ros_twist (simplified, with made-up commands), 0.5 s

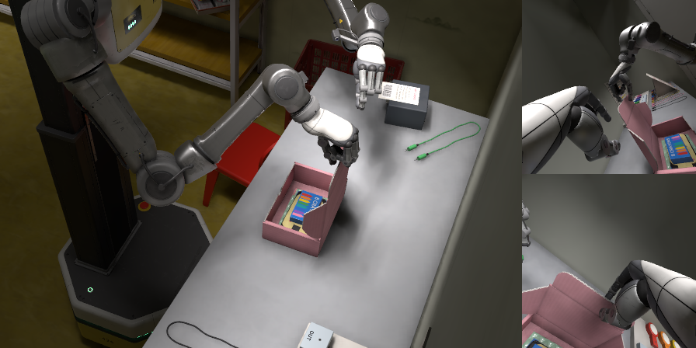R 659 -102 1106, 17 -1 -98, 98 -2 17, 7, tips 16 34 134, 17 66 135, 7 47 80, -11 44 71. L 651 101 1105, 14 -62 -77, -27 72 -64, 23, tips 14 -24 134, 17 -79 136, 7 -47 80, -11 -44 71. Base. Camera 810 -1095 2152, -21 63 -74, 93 35 3

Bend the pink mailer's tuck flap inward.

right_twist: {linear: {x: -0.001, y: 0.000, z: -0.008}, angular: {x: 0.00, y: 0.00, z: 0.00}}
right_gripper: {position: 0.000}
right_thumb: {thumb_x: 0.002, thumb_y: 0.007, thumb_z: 0.000}
right_index: {index_x: 0.003, index_y: -0.014, index_z: 0.000}
right_middle: {middle_x: 0.000, middle_y: 0.000, middle_z: 0.000}
right_ring: {ring_x: 0.000, ring_y: 0.000, ring_z: 0.000}
left_twist: {linear: {x: 0.000, y: 0.000, z: 0.000}, angular: {x: 0.00, y: 0.00, z: 0.00}}
left_gripper: {position: 0.023}
left_thumb: {thumb_x: 0.000, thumb_y: 0.000, thumb_z: 0.000}
left_index: {index_x: 0.000, index_y: 0.000, index_z: 0.000}
left_middle: {middle_x: 0.000, middle_y: 0.000, middle_z: 0.000}
left_ring: {ring_x: 0.000, ring_y: 0.000, ring_z: 0.000}
cmd_vel: {linear: {x: 0.000, y: 0.000}, angular: {z: 0.000}}
